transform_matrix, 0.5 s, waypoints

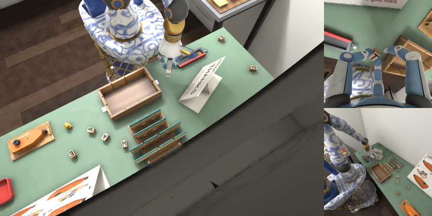R 358 26 84, 3 -15 -99, -15 -98 15, 29, tips 0 -23 147, 30 17 147, -8 5 147. Camera 737 -255 736, -34 21 -91, 59 81 -3
matrix: 0.987 -0.154 0.034 0.358 -0.147 -0.977 -0.155 0.026 0.058 0.148 -0.987 0.084; gripper: 0.029; thumb: 0.000 -0.023 0.147; index: 0.030 0.017 0.147; middle: -0.008 0.005 0.147

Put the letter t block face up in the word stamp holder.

matrix: 0.986 0.160 -0.043 0.342 0.159 -0.987 -0.036 0.117 -0.048 0.029 -0.998 0.067; gripper: 0.014; thumb: 0.000 -0.016 0.144; middle: -0.004 -0.006 0.142
